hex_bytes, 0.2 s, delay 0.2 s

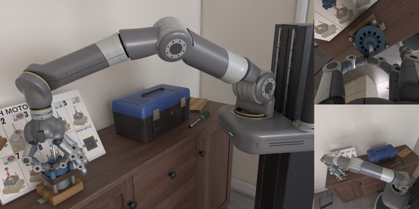R -342 442 735, 0 100 0, 97 0 23, 3, tips 0 -15 158, 30 99 175, 0 11 161, -30 96 176. Base. Camera 555, -1 31 95, 100 3 0

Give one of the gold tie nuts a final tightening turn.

800800800800800800EC18008008008008837B18008127FF8008A17A3800800800
